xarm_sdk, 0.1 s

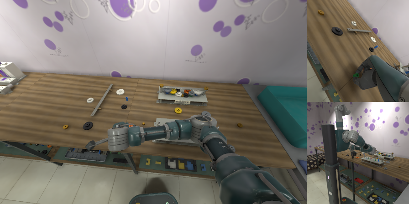R 408 144 18, 0 0 -100, 97 26 0, 1, tips 15 36 124, 16 59 125, 6 44 70, -10 40 62, -21 39 56. Base. Camera 132 -7 592, 67 -5 -74, -7 -100 0
arm.set_servo_cartesian([408.1, 143.6, 17.6, -179.9, -0.2, 105.2])
arm.set_gripper_position(5)
arm.move_thumb(15.4, 36.0, 124.1)
arm.move_index(15.7, 59.3, 124.9)
arm.move_middle(6.2, 43.8, 69.9)
arm.move_ring(-9.9, 40.4, 61.7)
arm.move_little(-20.7, 39.4, 56.0)
base.move(0.0, 0.0, 0.0)

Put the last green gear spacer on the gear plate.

arm.set_servo_cartesian([407.9, 143.3, 32.1, -179.9, -0.2, 105.2])
arm.set_gripper_position(0)
arm.move_thumb(15.3, 43.1, 121.8)
arm.move_index(16.5, 52.1, 122.7)
arm.move_middle(6.1, 43.8, 66.9)
arm.move_ring(-9.9, 40.4, 58.7)
arm.move_little(-20.8, 39.4, 54.0)
